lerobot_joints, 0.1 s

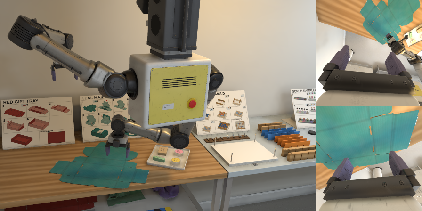R joints 17 -5 -63 95 14 -107 101, 295 117 127, 0 0 -100, -56 -83 0, 94. L joints -18 124 22 122 118 -74 40, 396 353 536, 0 0 -100, 0 -100 0, 94. Torso joints 748. Base. Camera -1192 662 985, 83 -43 -34, -44 -90 5
{"right_j1.pos": 17.1, "right_j2.pos": -4.9, "right_j3.pos": -63.4, "right_j4.pos": 95.0, "right_j5.pos": 13.9, "right_j6.pos": -106.7, "right_j7.pos": 100.5, "right_grip.pos": 100, "left_j1.pos": -18.2, "left_j2.pos": 124.4, "left_j3.pos": 22.1, "left_j4.pos": 122.4, "left_j5.pos": 118.4, "left_j6.pos": -73.5, "left_j7.pos": 40.4, "left_grip.pos": 100, "t1.pos": 747.5, "forward.pos": 0.0, "left.pos": 0.0, "turn_left.pos": 0.0}

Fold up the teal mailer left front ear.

{"right_j1.pos": 17.1, "right_j2.pos": -4.9, "right_j3.pos": -63.4, "right_j4.pos": 95.0, "right_j5.pos": 13.9, "right_j6.pos": -106.7, "right_j7.pos": 100.5, "right_grip.pos": 100, "left_j1.pos": -18.1, "left_j2.pos": 124.2, "left_j3.pos": 21.9, "left_j4.pos": 122.2, "left_j5.pos": 118.2, "left_j6.pos": -73.7, "left_j7.pos": 40.0, "left_grip.pos": 100, "t1.pos": 747.5, "forward.pos": -0.2, "left.pos": 0.1, "turn_left.pos": 0.0}
